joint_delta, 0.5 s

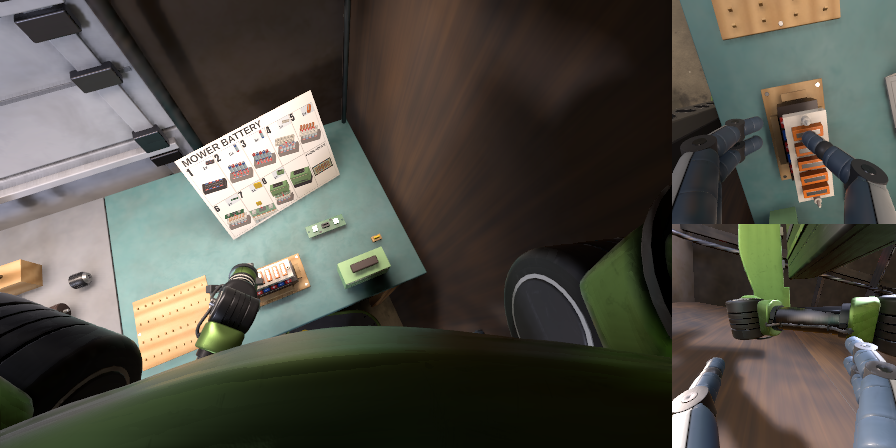R joints 0 -60 98 2 109 0, -4 -228 1275, -13 -2 99, -99 3 -13, 126, tips 0 -75 146, 12 74 147, -12 74 147. L joints -25 -44 129 -26 -49 -147, 247 198 971, 4 9 -100, 100 -1 4, 42, tips 0 28 144, 12 -31 147, -12 -30 146. Torso joints 814. Base. Head -7 68. Camera 81 -8 1794, 37 -4 -93, -12 -99 0

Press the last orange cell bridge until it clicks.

R501499504499497500500t500500500i500500500m500500500 L517507505534477461514t500514504i500500500m500499500 T499 B500500500 E500500
